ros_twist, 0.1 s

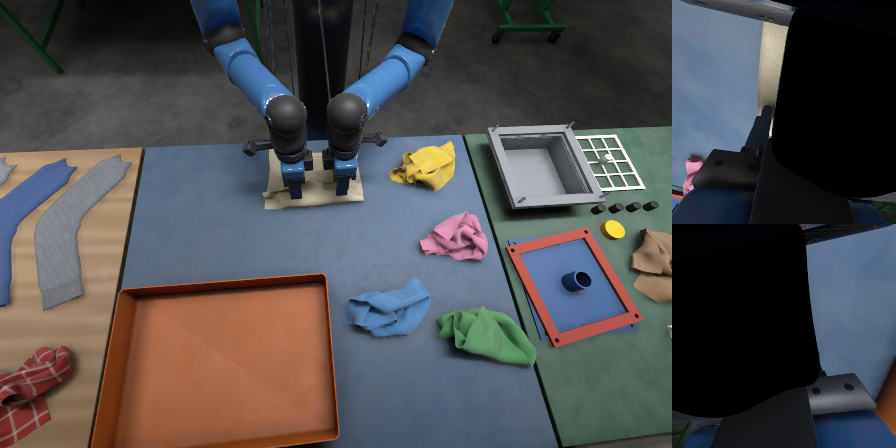R 361 -56 33, 13 2 -99, 98 14 13, 34. L 346 58 33, 12 1 -99, -98 -14 -12, 36. Base. Camera 738 10 704, -39 5 -92, 0 100 6

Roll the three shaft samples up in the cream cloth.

right_twist: {linear: {x: 0.000, y: 0.000, z: 0.000}, angular: {x: 0.00, y: 0.00, z: 0.00}}
right_gripper: {position: 0.031}
left_twist: {linear: {x: 0.000, y: 0.000, z: 0.000}, angular: {x: 0.00, y: 0.00, z: 0.00}}
left_gripper: {position: 0.036}
cmd_vel: {linear: {x: 0.000, y: 0.000}, angular: {z: 0.00}}
